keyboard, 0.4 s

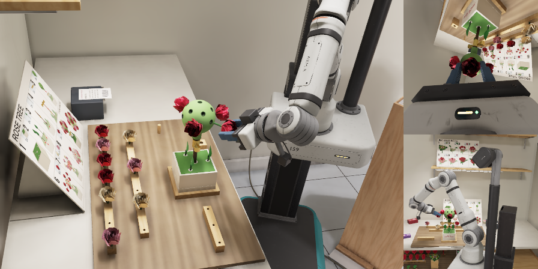R 122 605 901, -54 53 65, -63 26 -73, 44. Base. Camera 870, 5 57 82, 100 -8 0

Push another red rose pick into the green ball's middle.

> a16 w15 k1 l1 x2
